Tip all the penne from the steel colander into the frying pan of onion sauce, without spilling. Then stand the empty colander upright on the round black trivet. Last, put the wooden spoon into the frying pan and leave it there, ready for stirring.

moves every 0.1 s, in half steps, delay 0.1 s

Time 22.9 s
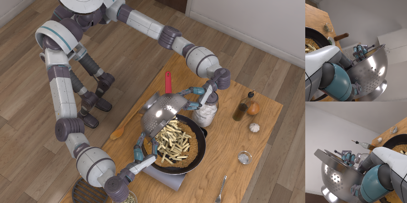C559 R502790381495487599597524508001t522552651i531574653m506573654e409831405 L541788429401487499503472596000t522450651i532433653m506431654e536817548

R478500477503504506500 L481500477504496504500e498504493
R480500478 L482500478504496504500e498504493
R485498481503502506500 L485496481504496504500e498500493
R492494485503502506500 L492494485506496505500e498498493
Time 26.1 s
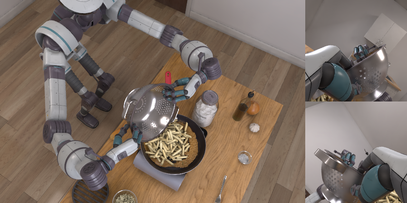C559 R484782387506538592597477503001t522552651i531574653m506573654e392833403 L525784433407536497505522597000t522450651i532433653m506431654e540819555

R479508513468508467500 L493516502465498473500e505522510
R479508511468508467500 L493512499465498473500e503522511
R480508509468508467500 L493512499464498471500e502524507
R482508510468508467500 L493510502464498471500e502526507
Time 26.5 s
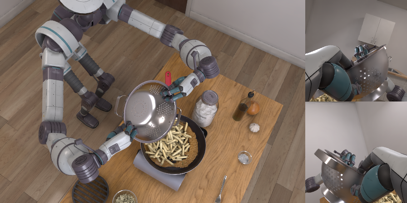C559 R481784389518554582591458508001t523552651i531574653m506573654e387837403 L523788433415552489513540591000t522450651i532433653m506431654e540821556

R481508512468508467500 L493508499464498471500e502524510
R482510510469508468500 L494508497464498474500e502522507
R482510508469506468500 L494508497464498474500e502524504
R482510508468506467500 L494508497464500474500e500526503
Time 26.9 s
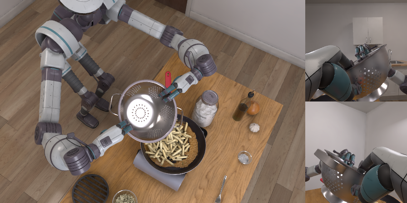C559 R477787390535566566580442517001t523552651i531574653m506573654e380842404 L523791432429566476526557578000t522450651i532433653m506431654e540824557

R483510509469506466500 L496506499464500474500e500526503
R485508508472506468500 L494502497465500476500e499524501
R487508505475504474500 L496502499470500480500e499522501
R489506503480504478500 L497500497474500484500e499520499
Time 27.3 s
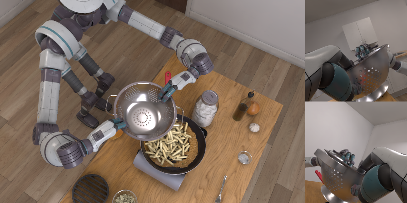C559 R475789391552570549566431530002t523552651i531574653m506573654e375849407 L522793430444573461541566563000t522450651i532433653m506431654e540828558

R493504502488502483500 L499500499481500491500e499518499
R496502502494502489500 L500498500487500496500e499514499
Le497510497
L500498503e498510496
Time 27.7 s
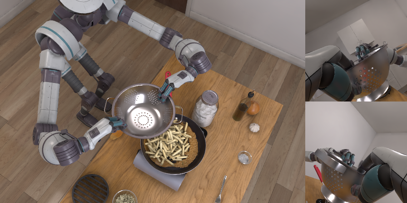C559 R474790391560570539559428537001t523552651i531574653m506573654e373853408 L522793429452574453550568555000t522450651i532433653m506431654e539829558

Le499512499
hold
L500502500501500501500t505475489i498511495m501511494
R499498499 L499502499t501491497i499504499m500504498
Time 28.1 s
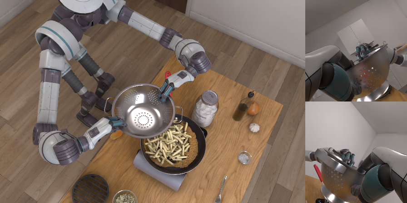C559 R474790391560570539559428537001t523552651i531573653m506573654e373853408 L522794430452574453550568554000t522450651i532433653m506431654e539830558

R496498499 Lt500501500i500499500m499500500
R496498499 L496500499m499500500
R496498496 L497498497t500501500m500500499
R494496495 L496500496i500499500m501499500
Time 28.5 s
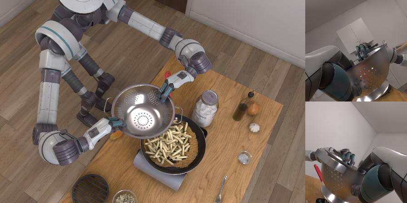C559 R473791391560570539559428537001t523551651i531573653m506573654e373853408 L521794429452574453550567555001t522452652i532431653m505429655e539829558

R494496495 L494500495t501502500i501497500m501497500
R494496495 L497494500t500508500i500491500m501492499
R494498495 L503482506t500514501i499487501m500489500
R496498496 L512466511t499515501i498485501m500488500
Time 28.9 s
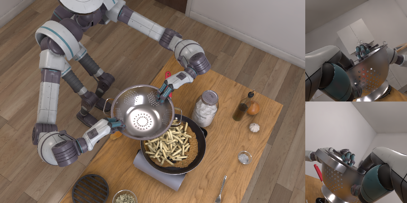C559 R472791390560570539559428537001t523551651i531574653m506573654e373853408 L521793428451574453549567555008t522455652i532427653m506426654e539829557

R493496496 L515454517t500513501i498487501m499489501
R490496493501502496500 L518446525500498500500t500511501i499488501m500490501
R481498491501504496500 L519444535499496499500t500509500i499491500m500491500
R465500481503510497500 L523454552500494500500t500506500i500495500m500495499
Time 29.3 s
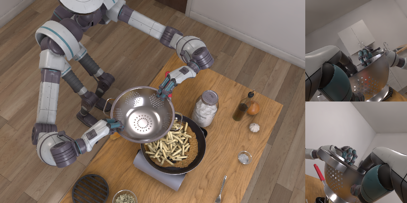C559 R471791388561570538559428537001t523552651i531573653m506572653e371853408 L524784432452574453549567555047t522474653i530406655m506407656e541823559

R450500472503514497500 L519466565500490500500i500499500m500498499
R434500465501520496500 L515482577500488500500i500501500
R424500458501524496500 L513492586499486501500m500501500e528520590
R417502454503526497500 L511498585500486503500
